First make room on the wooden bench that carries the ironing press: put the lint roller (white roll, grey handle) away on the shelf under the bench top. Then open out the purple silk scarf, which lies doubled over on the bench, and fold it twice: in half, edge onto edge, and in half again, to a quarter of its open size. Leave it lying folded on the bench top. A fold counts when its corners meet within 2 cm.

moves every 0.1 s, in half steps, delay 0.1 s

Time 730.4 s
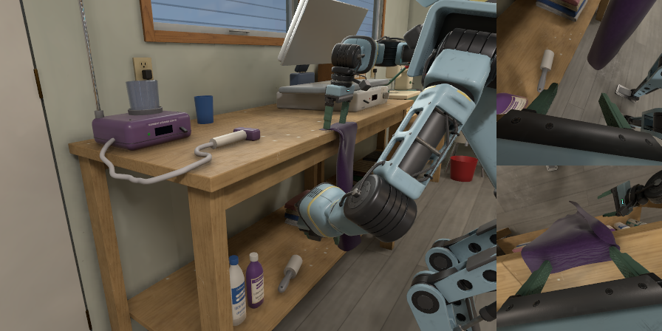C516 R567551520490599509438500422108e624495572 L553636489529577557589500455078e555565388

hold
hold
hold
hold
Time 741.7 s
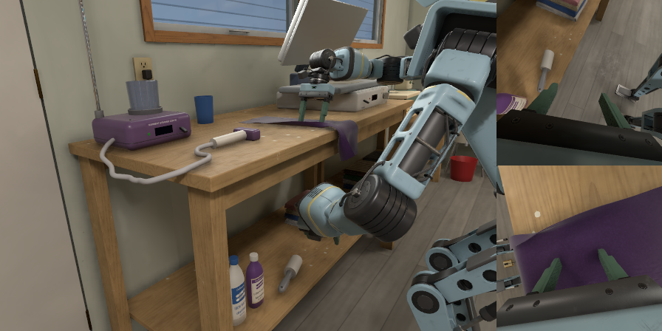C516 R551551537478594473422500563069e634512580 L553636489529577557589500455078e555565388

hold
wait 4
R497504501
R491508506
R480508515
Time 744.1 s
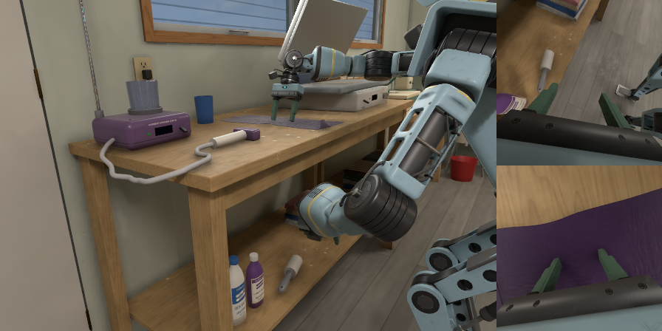C516 R528551556479594473422501563070e615506563 L553636489529577557589500455078e555565388

R518510488
R527510477
R532510474
R532510474
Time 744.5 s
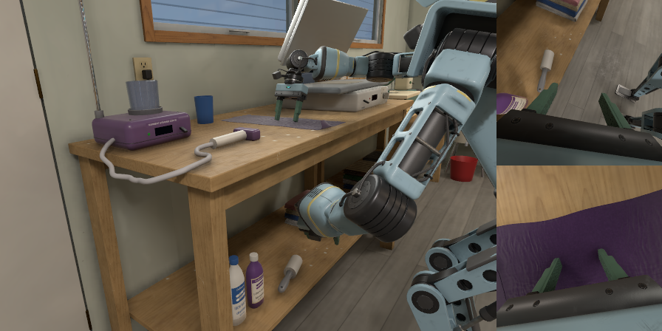C516 R533551552478594474422500563069e621508569 L553636489529577557589500455078e555565388

R532512474500500500500
R532512474
R532510474
R532510474
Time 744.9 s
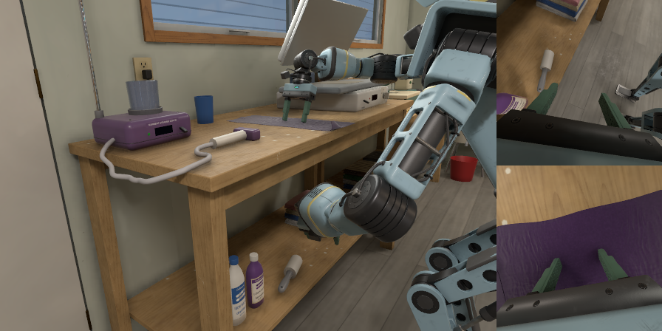C516 R538551548478594474423499563069e625510573 L553636489529577557589500455078e555565388

R534510475
R532510474
R531510475
R522510481
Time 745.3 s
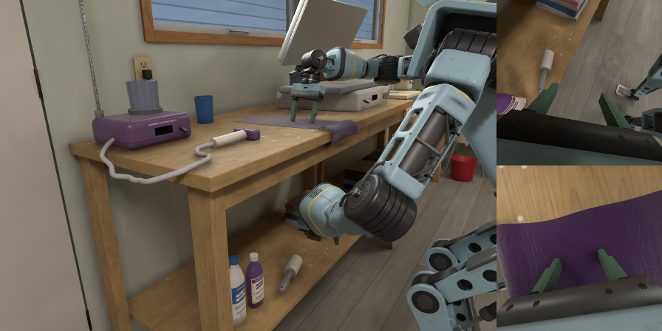C516 R545551542478594474423499563069e630511577 L553636489529577557589500455078e555565388

hold
hold
hold
hold
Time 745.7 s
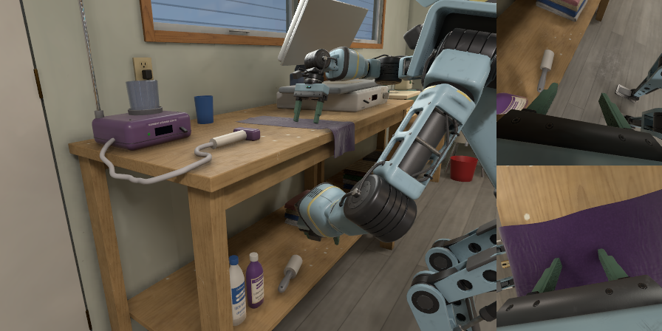C516 R547551541478594474423500563069e631511578 L553636489529577557589500455078e555565388

hold
hold
hold
hold
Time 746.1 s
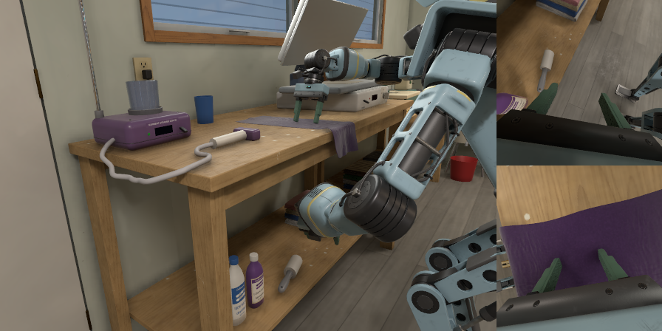C516 R547551541478594474423500563069e631511578 L553636489529577557589500455078e555565388

hold
hold
hold
hold
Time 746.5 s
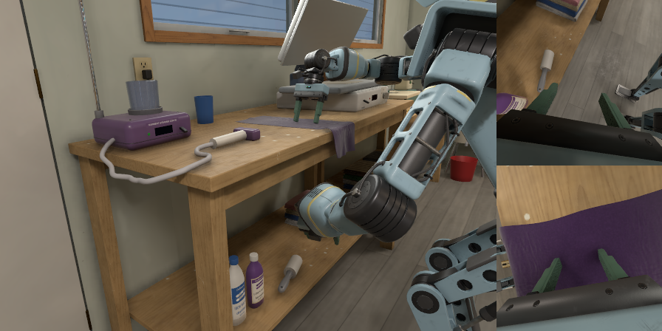C516 R547551541478594474423500563069e631511578 L553636489529577557589500455078e555565388

hold
hold
hold
hold
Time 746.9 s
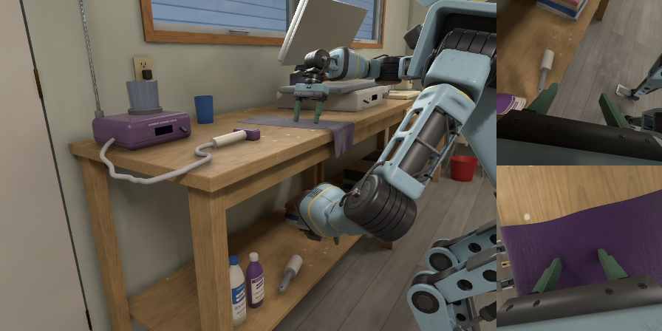C516 R547551541478594474423500563069e631511578 L553636489529577557589500455078e555565388

hold
hold
hold
hold
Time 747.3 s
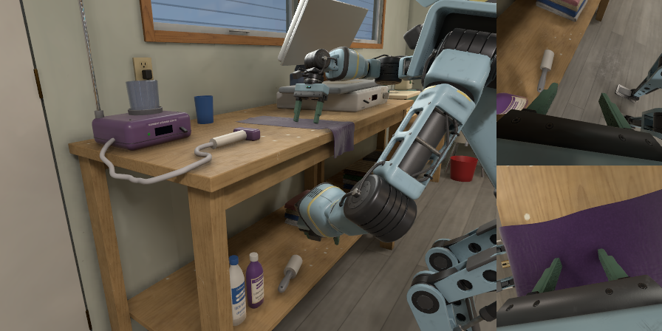C516 R547551541478594474423500563069e631511578 L553636489529577557589500455078e555565388

hold
hold
hold
hold
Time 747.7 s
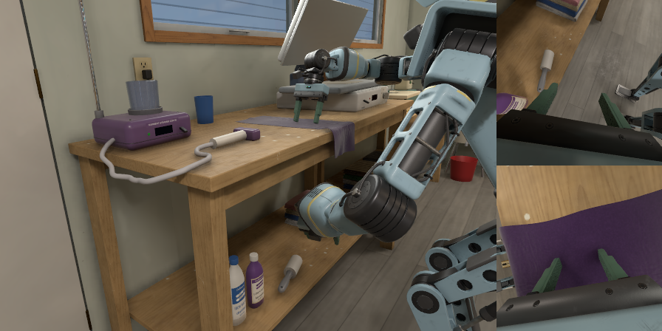C516 R547551541478594474423500563069e631511578 L553636489529577557589500455078e555565388

hold
hold
hold
hold
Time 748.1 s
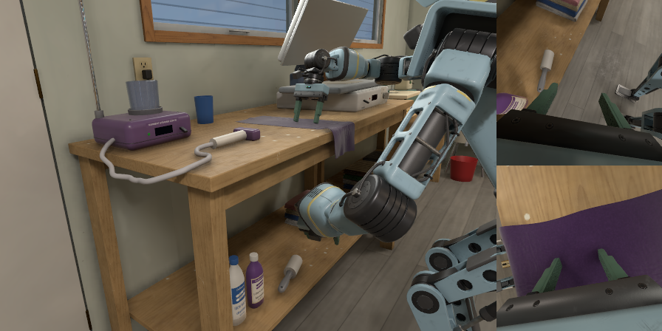C516 R547551541478594474423500563069e631511578 L553636489529577557589500455078e555565388

hold
R499510502
R485510512
R473510523
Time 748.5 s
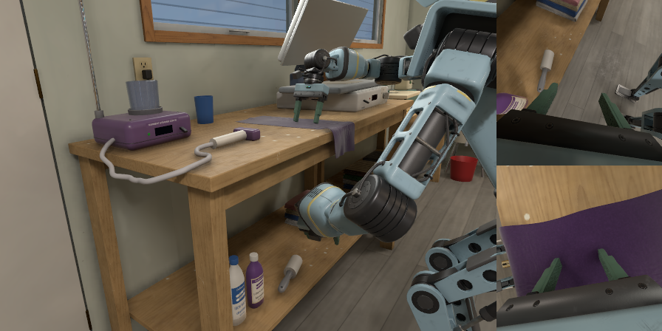C516 R546551541478594473422500563070e630511578 L553636489529577557589500455078e555565388

R467510528
R465510530
R467510528
R469510528
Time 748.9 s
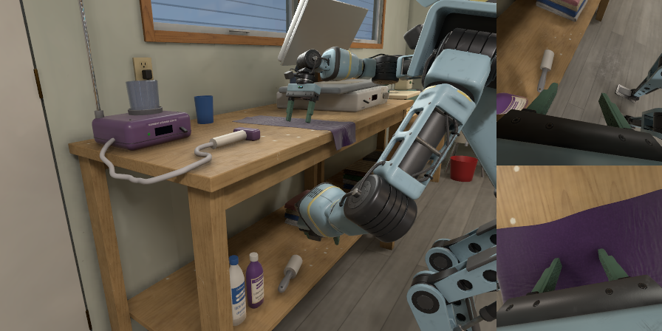C516 R540551546479594473422500563070e627510575 L553636489529577557589500455078e555565388

R472510524
R474510524
R475510522
R477510520
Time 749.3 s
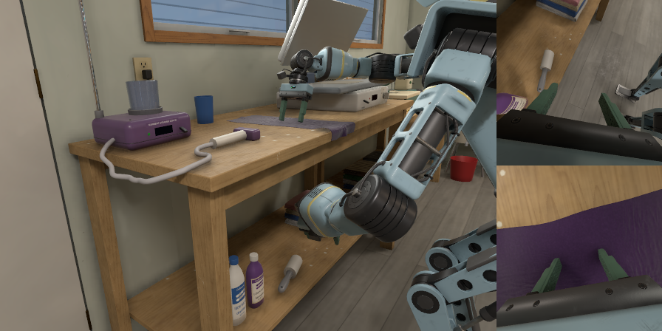C516 R534551551479594473422500563070e622509570 L553636489529577557589500455078e555565388

R478510519
R478510519
R478510519
R478510519
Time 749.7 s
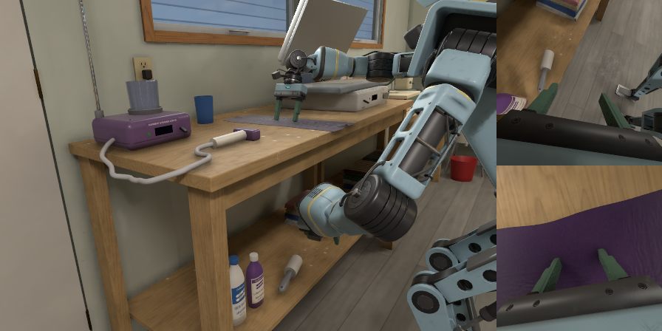C516 R529551555479594473422501563070e617507565 L553636489529577557589500455078e555565388

R479510520
R482510517
R488510511
hold
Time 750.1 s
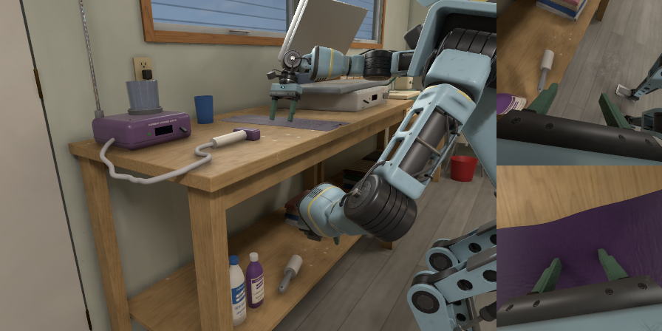C516 R526551557479594473422501563070e614506561 L553636489529577557589500455078e555565388

hold
R499484502503500499500
R502454501506500499516
R509424497509500497500
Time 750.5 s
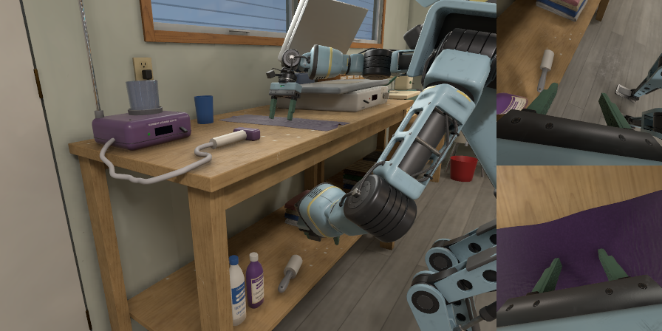C516 R526549558479594474422500563071e613505560 L553636489529577557589500455078e555565388

R516414494512500493517
R516424494510500492500
R512446493507500493500
R507472497
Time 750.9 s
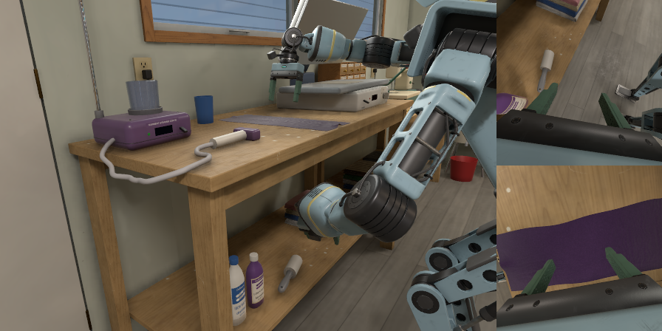C516 R529531556484597482422499563095e613493559 L553636489529577557589500455078e555565388

R503490499501500498500
hold
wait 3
R500502500
hold
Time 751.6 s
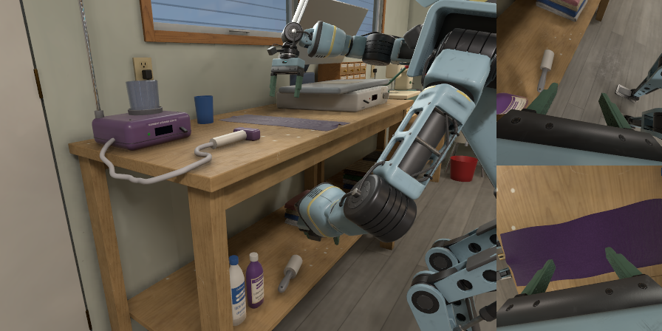C516 R530530556485597482422499563095e613492559 L553636489529577557589500455078e555565388

R499502502
hold
hold
hold
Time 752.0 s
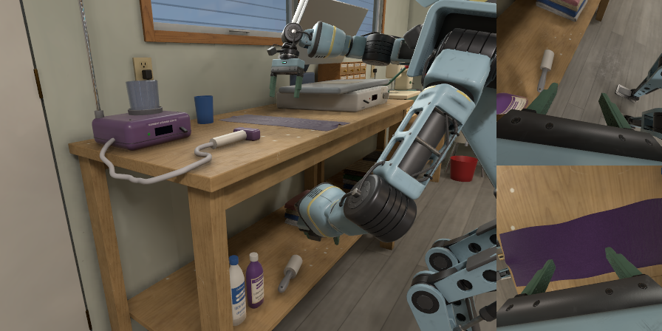C516 R529530557485597482422499563095e613493558 L553636489529577557589500455078e555565388

R497514498495500504500
R491530499490500508500
R487542501485502512500
R486546500483502515500
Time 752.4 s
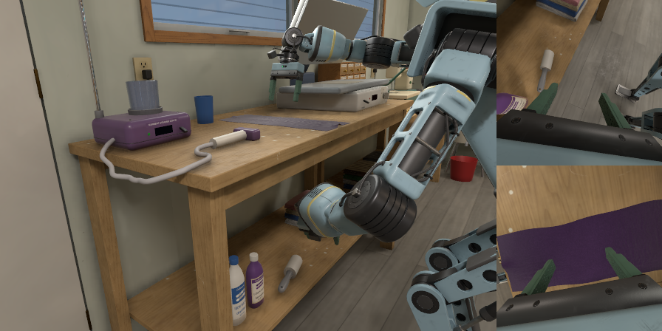C516 R528534556481596477422500563095e613495560 L553636489529577557589500455078e555565388

R487548498482502517500
R487546498483502515500
R488538499485502512500
R493526500489502509500
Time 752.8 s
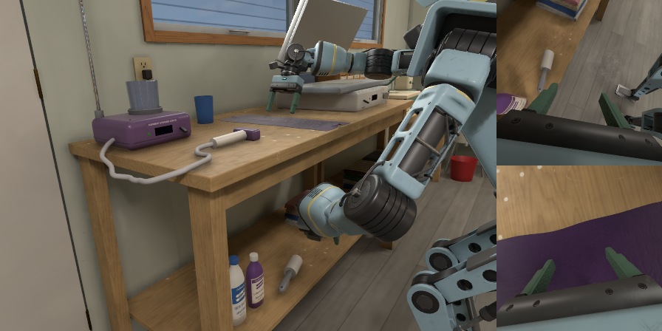C516 R525544556470589466424500565095e617505565 L553636489529577557589500455078e555565388

R496514499
hold
hold
hold
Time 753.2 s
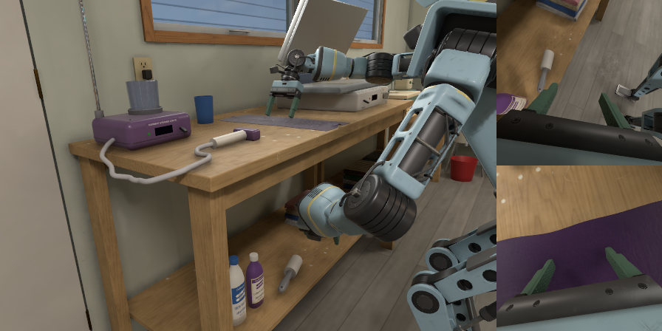C516 R524547556467587463424500565095e618508566 L553636489529577557589500455078e555565388

hold
R502504501
R502508501
R503512502
R502512501
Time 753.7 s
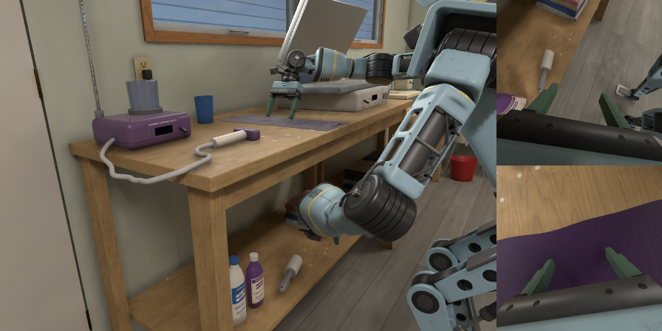C516 R525549556467587463424499565095e619509566 L553636489529577557589500455078e555565388

R502512501
R500512500
R500512500
R500512500
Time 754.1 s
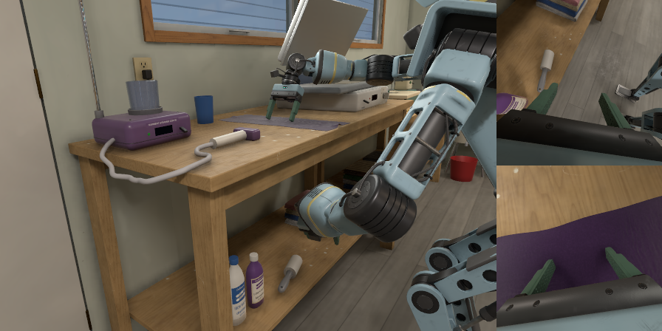C516 R525551556467587463424499565095e619510567 L553636489529577557589500455078e555565388

R500500500
hold
hold
hold
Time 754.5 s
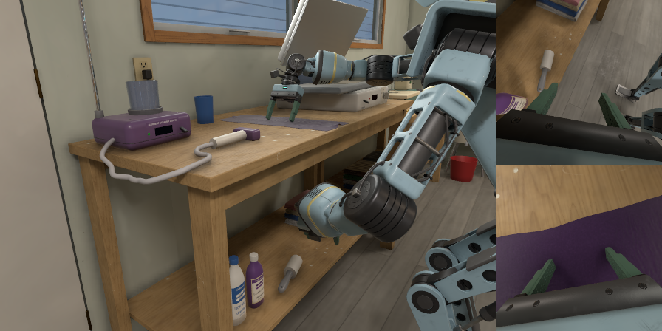C516 R525551556468587463424500565095e619510566 L553636489529577557589500455078e555565388

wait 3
R500504500
R500506500
R500508500
hold
R500510500500500500500
hold
hold
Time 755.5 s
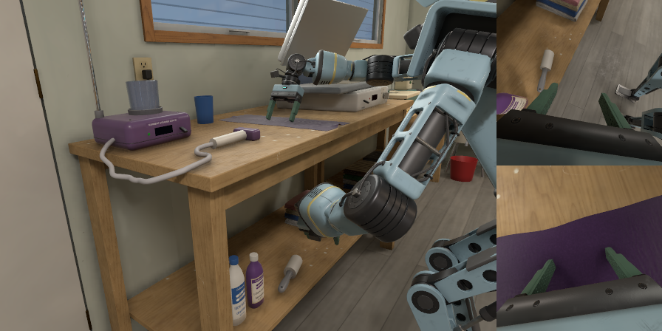C516 R525551556467587462424500565094e619510566 L553636489529577557589500455078e555565388

hold
hold
R500508500501500498500
hold
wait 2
